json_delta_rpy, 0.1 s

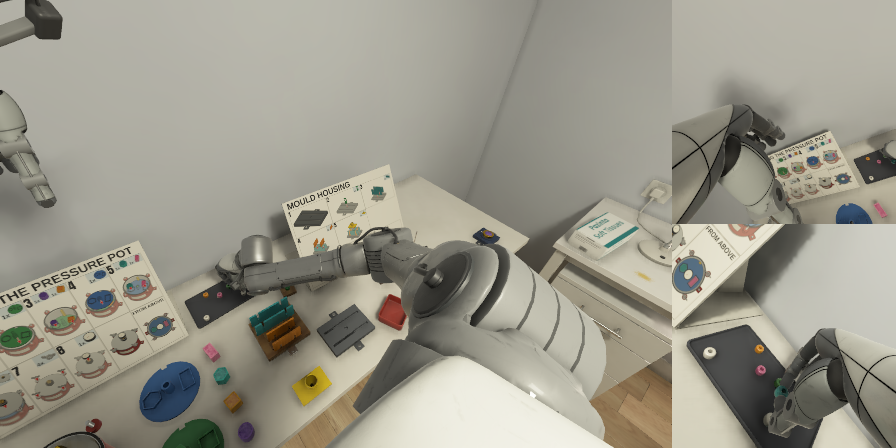R 700 -312 55, 6 0 -100, 98 17 6, 2, tips 18 37 122, 19 65 124, 7 47 73, -11 44 64. L 596 -82 604, 0 0 -100, -100 0 0, 104, tips 9 10 133, 25 -112 135, 6 -113 135, -11 -113 131. Base. Camera 111 -68 802, 46 -59 -66, -78 -62 0

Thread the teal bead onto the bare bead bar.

{"right": {"position": {"x": -18.7, "y": -10.7, "z": 10.7}, "rotation": {"roll": 0.3, "pitch": 0.2, "yaw": -1.4}, "grip": 0.00, "thumb": {"thumb_x": 0.0, "thumb_y": 1.0, "thumb_z": 0.1}, "middle": {"middle_x": 0.0, "middle_y": 0.0, "middle_z": -1.0}, "ring": {"ring_x": 0.0, "ring_y": 0.3, "ring_z": -1.8}}, "left": {"position": {"x": -0.4, "y": -0.3, "z": 0.2}}}
